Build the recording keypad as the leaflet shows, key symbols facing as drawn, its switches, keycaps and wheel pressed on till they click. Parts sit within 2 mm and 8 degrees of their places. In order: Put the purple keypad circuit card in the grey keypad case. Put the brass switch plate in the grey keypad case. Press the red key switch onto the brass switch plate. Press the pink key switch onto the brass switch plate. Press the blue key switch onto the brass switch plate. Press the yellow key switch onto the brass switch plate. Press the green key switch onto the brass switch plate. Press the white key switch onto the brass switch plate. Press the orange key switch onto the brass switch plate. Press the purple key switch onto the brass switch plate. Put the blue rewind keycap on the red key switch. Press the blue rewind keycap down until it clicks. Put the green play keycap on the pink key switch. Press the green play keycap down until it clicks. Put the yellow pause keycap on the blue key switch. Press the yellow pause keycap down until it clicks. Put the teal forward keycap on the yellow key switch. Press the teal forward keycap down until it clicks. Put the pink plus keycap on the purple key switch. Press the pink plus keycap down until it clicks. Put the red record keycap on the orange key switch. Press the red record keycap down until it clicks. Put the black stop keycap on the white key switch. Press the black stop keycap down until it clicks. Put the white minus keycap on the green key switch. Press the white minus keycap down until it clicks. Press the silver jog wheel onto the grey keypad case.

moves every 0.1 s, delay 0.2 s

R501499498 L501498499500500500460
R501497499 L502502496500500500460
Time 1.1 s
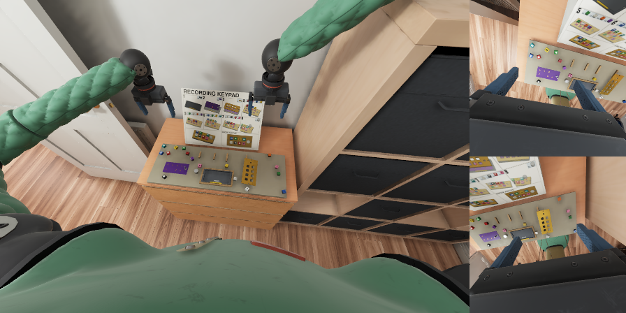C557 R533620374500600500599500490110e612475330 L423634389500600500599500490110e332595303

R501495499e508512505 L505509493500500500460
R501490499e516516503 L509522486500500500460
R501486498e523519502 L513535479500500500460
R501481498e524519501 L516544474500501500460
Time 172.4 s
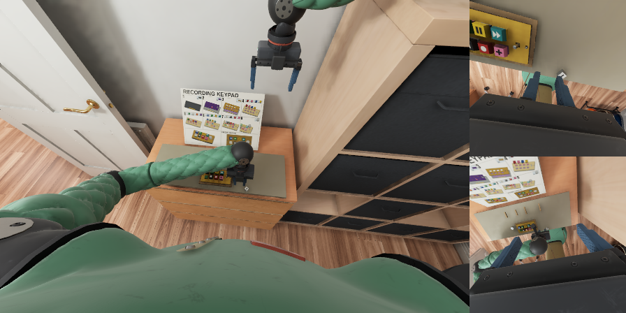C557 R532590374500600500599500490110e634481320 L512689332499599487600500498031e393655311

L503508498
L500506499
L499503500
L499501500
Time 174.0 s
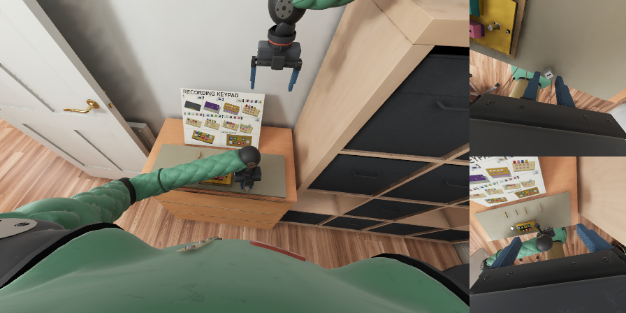C557 R532590374500600500599500490110e634482320 L516693331500599486600501507031e395658309

L500510494
L500510498
L500508499
L500504499501500500496
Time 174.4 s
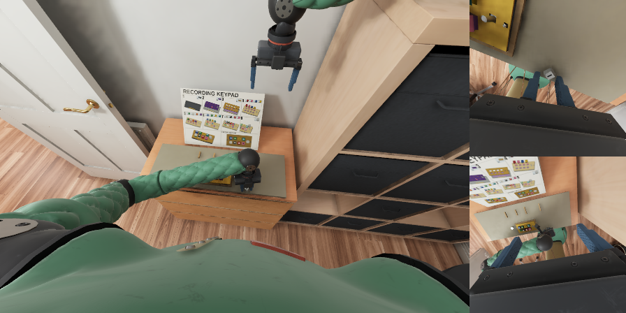C557 R532590374500600500599500490110e634481320 L516697329502599486599500510031e394658307

hold
L500499499500500500500
hold
L500499499500500500495
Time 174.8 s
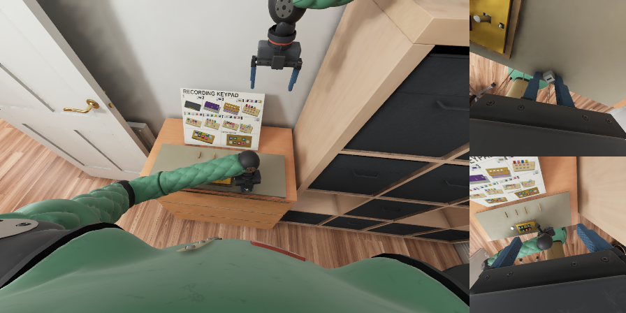C557 R532590374500600500599500490110e634481320 L516698329502599486599500510027e394659307

hold
L499498499
L499493499
L498486500500501500500
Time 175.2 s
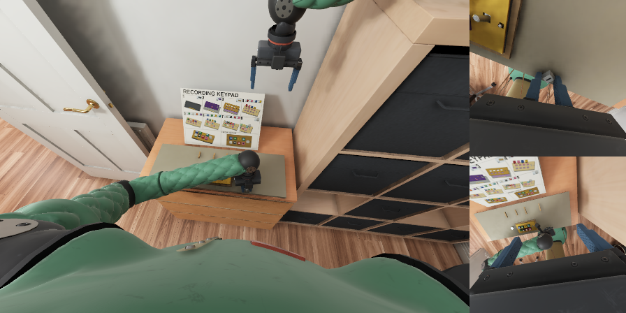C557 R532590374500600500599500490110e634481320 L516698329501599486599500510024e394659307

L492481502500505500500
L482478504500510500500
L466479508500519500500
L452484512500526500500
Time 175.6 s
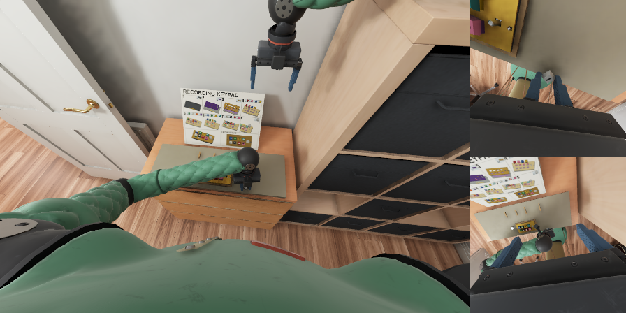C557 R532590374500600500599500490110e634481320 L513691330501599486600500503024e391656310

L444489515500531500500
L443494516500532501500
L444498515500532501500e455458507
L446500515500531501500
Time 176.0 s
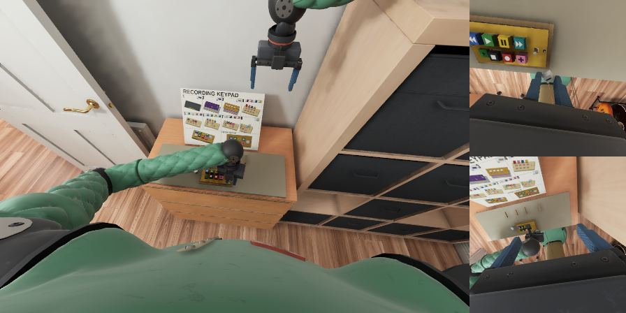C557 R532590374500600500599500490110e634481320 L492687336495599488593500463024e373641314

L450500514499529500500
L455500512499526500500
L468499509500519500500
L481499505500512501500
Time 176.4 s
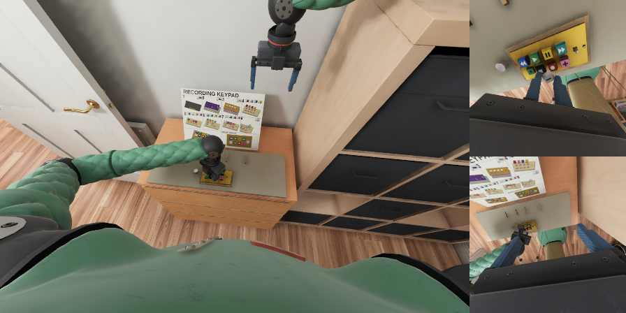C557 R532590374500600500599500490110e634482320 L472688342490599490570500429024e356626313

L492502502
L498505500
L501505499501500500500
L501502499
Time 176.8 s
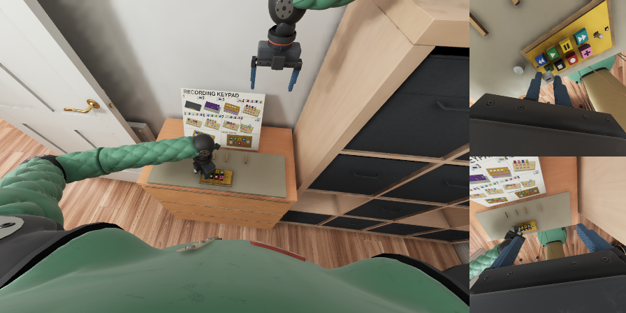C557 R533590374500600500599500490110e635482320 L466689344489599491562500422024e353623312

hold
hold
L501499499
hold
hold
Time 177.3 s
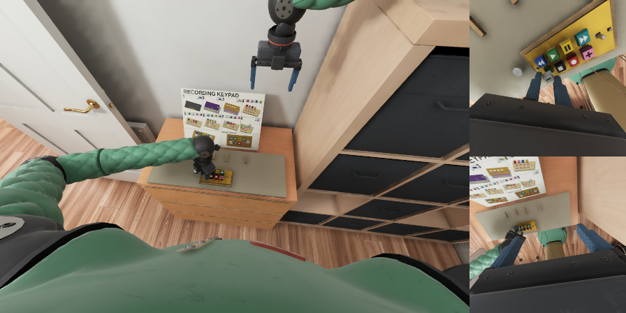C557 R532590374500600500599500490110e634482320 L467690344489599492562501422024e353623312

hold
hold
hold
L502499498
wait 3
L501500500500502500500
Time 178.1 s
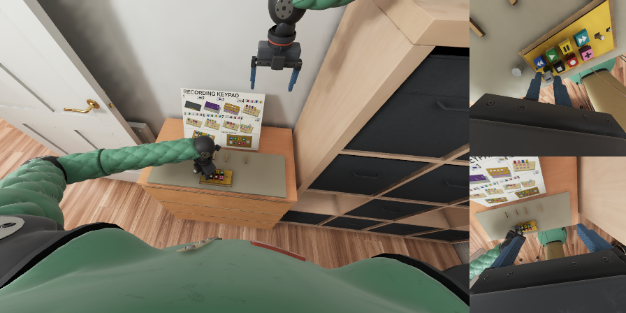C557 R532590374500600500599500490110e634482320 L467690343489599492562501422024e353623312

L501501501499503500500
L501503500
L500504500
L500504499
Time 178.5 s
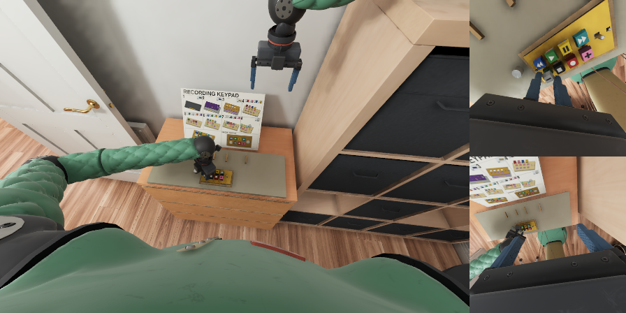C557 R532590374500600500599500490110e634482320 L467691344489599491560500420024e354624312

L501503499
hold
hold
hold
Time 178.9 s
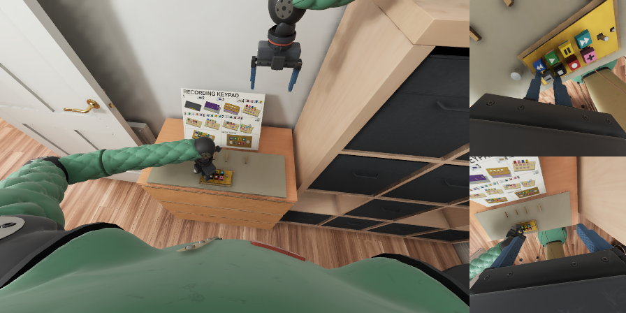C557 R532590374500600500599500490110e634482320 L467693344489599491560500420024e354624312

L501499499500500500504
hold
L501498499
L500491499
L501486499501500499500
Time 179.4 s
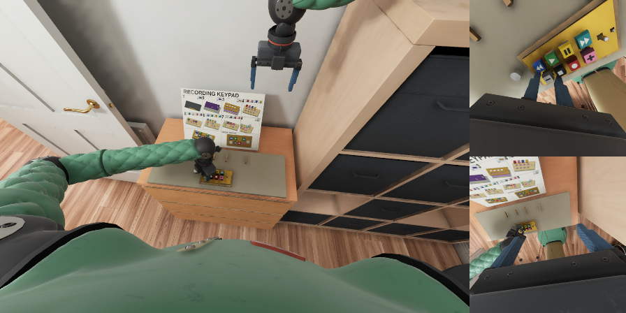C557 R532590374500600500599500490110e634482320 L467693344489599491560500420028e354624312

L503488501505500494500
L505494502509500489500
L503498501507500491500
hold
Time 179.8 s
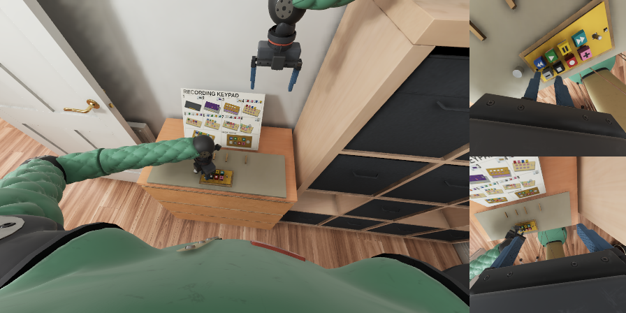C557 R532590374500600500599500490110e634482320 L468689344494600495560500420028e350622309

L501499500501500499500
L501499500501500500479
hold
hold
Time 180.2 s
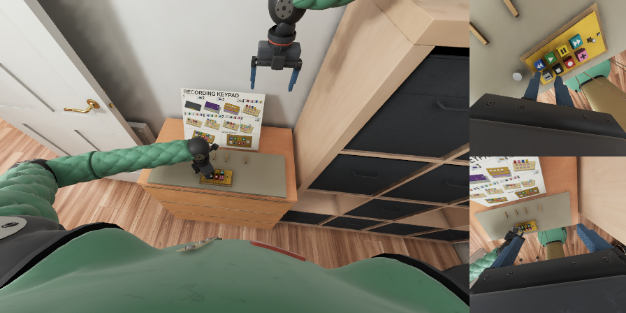C557 R533590374500600500599500490110e635482321 L468689345500600500560500420028e349622308

hold
hold
hold
hold
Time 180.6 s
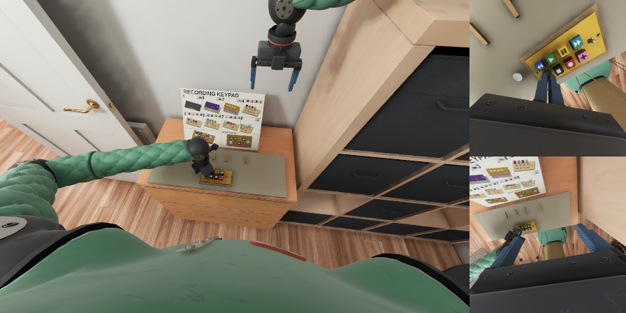C557 R532590374500600500599500490110e634482320 L468689345500600500560500420005e349622307

L501501499
L501504499
L501507499
L501507499
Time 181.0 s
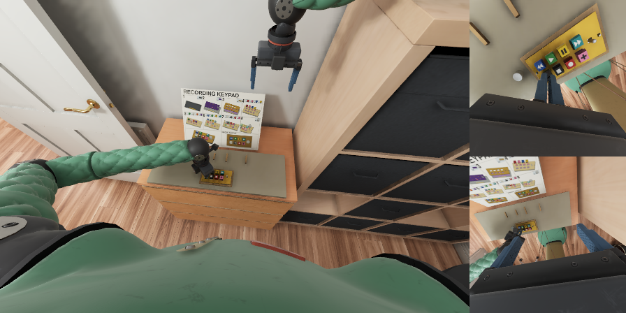C557 R532590374500600500599500490110e634482320 L468690345500600500560500420005e349622307

L501507499
hold
hold
L500499499
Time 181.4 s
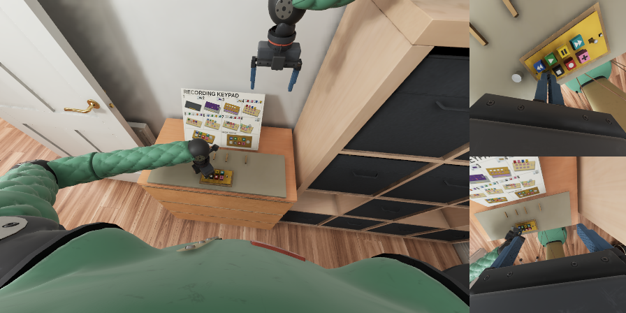C557 R532590374500600500599500490110e634482321 L468691346500600501560500420005e349622308

L500493499
L501489499
L500489499500501500524
L494493502500504500500
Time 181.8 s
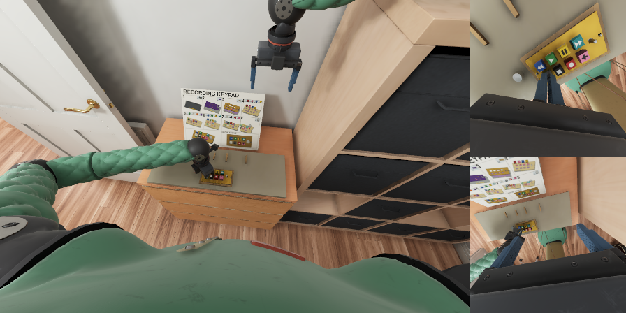C557 R532590374500600500599500490110e634482320 L468689345500600500560500420005e349622307

L487498508500507500500e493487503
L477501517500512500500
L471502522500516500500
L473502518500514500500
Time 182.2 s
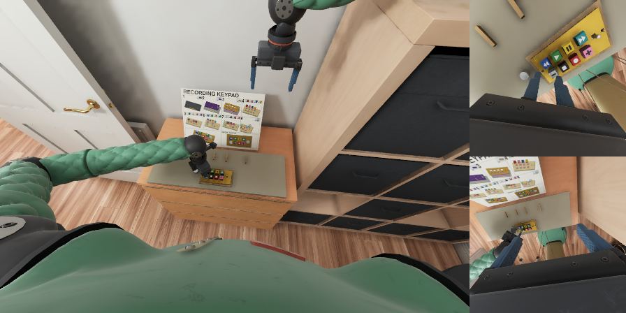C557 R532590374500600500599500490110e634482321 L463688349500600500552500414029e345617308

L484501511500509500500
L493503504
L499506500
L501506499
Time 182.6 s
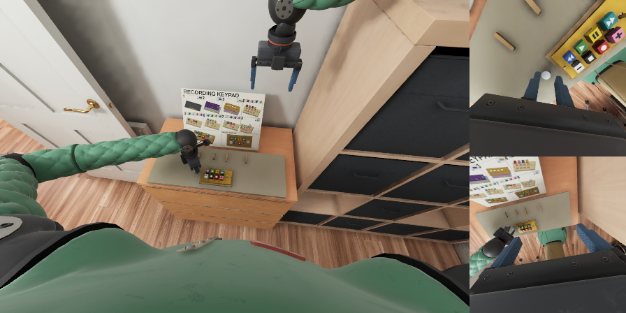C557 R533590374500600500599500490110e635482320 L455689355500600500539500408029e341611306

L501503499
hold
hold
hold
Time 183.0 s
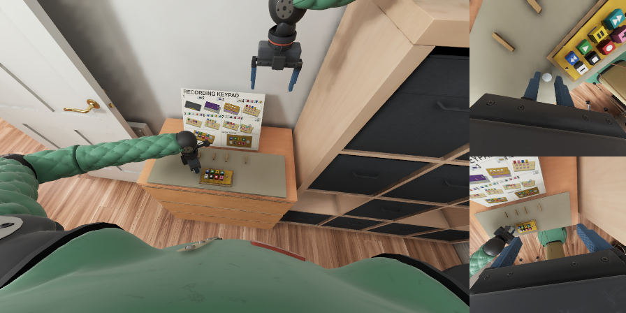C557 R533590374500600500599500490110e635482320 L455692355500600500539500408029e341612306

hold
hold
L500501498500508500500
L499504498500515500500
L498505498500518500500
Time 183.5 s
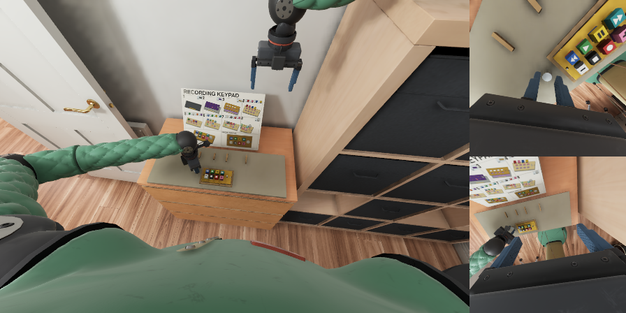C557 R533590374500600500599500490110e635482320 L455692355500600500539500408029e341612306

L498505499501517500500
L498507499501511500500
L499509499
L501507499
